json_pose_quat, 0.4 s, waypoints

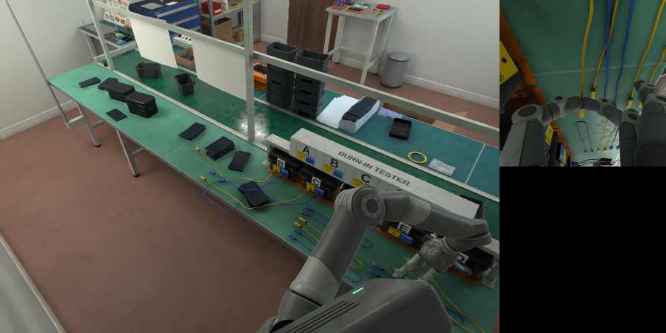R -102 -611 814, 25 1 -97, 14 99 4, 0, tips 0 -14 158, 30 98 174, 0 8 160, -30 98 174. Base. Camera -42 220 1868, 49 -55 -68, -76 -65 -3
{"arm": {"position": [-0.102, -0.611, 0.814], "rotation": [0.125, 0.070, 0.990, 0.014], "gripper": 0.000, "thumb": [0.000, -0.014, 0.158], "index": [0.030, 0.098, 0.174], "middle": [0.000, 0.008, 0.160], "ring": [-0.030, 0.098, 0.174]}, "base": [0.000, 0.000, 0.000]}

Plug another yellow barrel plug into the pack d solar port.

{"arm": {"position": [-0.130, -0.601, 0.813], "rotation": [0.137, 0.301, 0.944, -0.003], "gripper": 0.001, "thumb": [0.000, -0.006, 0.154], "index": [0.030, 0.095, 0.175], "middle": [0.000, -0.003, 0.154], "ring": [-0.030, 0.095, 0.175]}}
